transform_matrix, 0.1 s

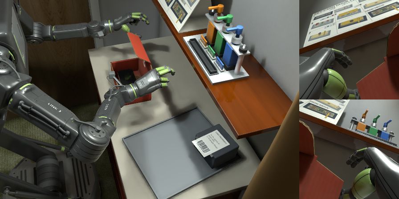R 587 -113 982, 83 30 -48, 53 -13 84, 60, tips 15 9 124, 23 85 125, 6 84 125, -10 40 66, -22 39 59. L 597 235 985, 83 -32 -46, -52 -12 -85, 60, tips 15 -9 125, 24 -84 126, 7 -84 125, -10 -41 66, -21 -39 60. Base. Camera 262 -930 1781, 21 66 -72, 96 -29 1
right matrix: -0.187 0.529 0.828 0.587 0.946 -0.129 0.296 -0.113 0.264 0.838 -0.477 0.982; gripper: 0.060; thumb: 0.015 0.009 0.124; index: 0.023 0.085 0.125; middle: 0.006 0.084 0.125; ring: -0.010 0.040 0.066; little: -0.022 0.039 0.059
left matrix: -0.218 -0.518 0.827 0.597 -0.939 -0.121 -0.323 0.235 0.267 -0.847 -0.460 0.985; gripper: 0.060; thumb: 0.015 -0.009 0.125; index: 0.024 -0.084 0.126; middle: 0.007 -0.084 0.125; ring: -0.010 -0.041 0.066; little: -0.021 -0.039 0.060
base: 0.000 0.000 0.000

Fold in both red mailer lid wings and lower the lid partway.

right matrix: -0.168 0.617 0.768 0.575 0.957 -0.084 0.277 -0.104 0.236 0.782 -0.577 0.979; ring: -0.010 0.040 0.067; little: -0.021 0.039 0.059
left matrix: -0.210 -0.598 0.773 0.585 -0.947 -0.072 -0.313 0.222 0.243 -0.798 -0.552 0.982; thumb: 0.015 -0.010 0.124
